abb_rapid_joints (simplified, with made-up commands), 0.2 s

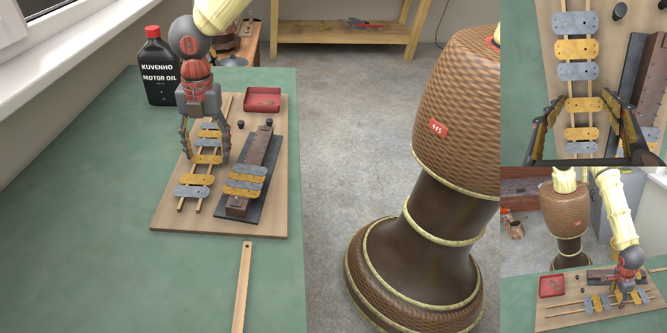R joints 8 58 21 53 1 48 -78, 781 -106 37, 0 1 -100, -94 35 1, 79. Torso joints 324. Camera 824 507 504, -18 -74 -65, -97 26 -2
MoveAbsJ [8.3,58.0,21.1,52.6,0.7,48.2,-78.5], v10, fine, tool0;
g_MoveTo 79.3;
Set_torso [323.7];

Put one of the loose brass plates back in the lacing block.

MoveAbsJ [8.3,57.6,21.2,52.9,0.7,48.3,-78.5], v10, fine, tool0;
g_MoveTo 75.3;
